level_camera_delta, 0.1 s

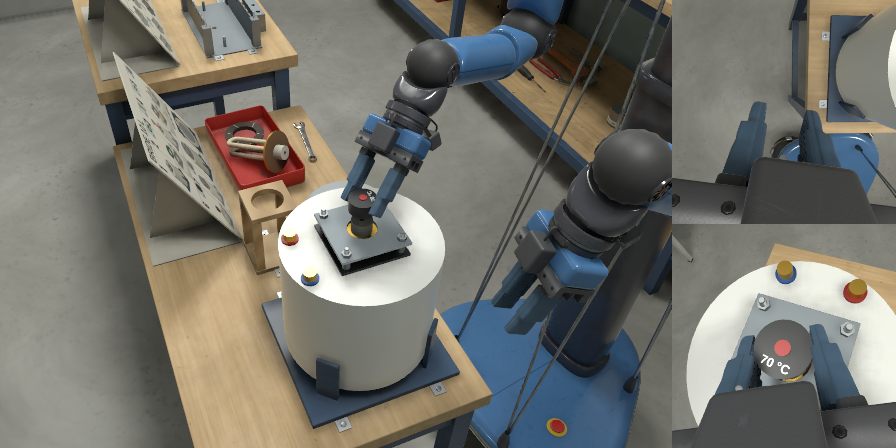R 48 647 724, -44 72 -54, -77 0 63, 42. L 217 608 485, -37 93 -8, -22 0 98, 30. Base. Camera 1691, 1 69 72, 100 -1 0

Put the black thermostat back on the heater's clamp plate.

R500506500499500500497 L500500500
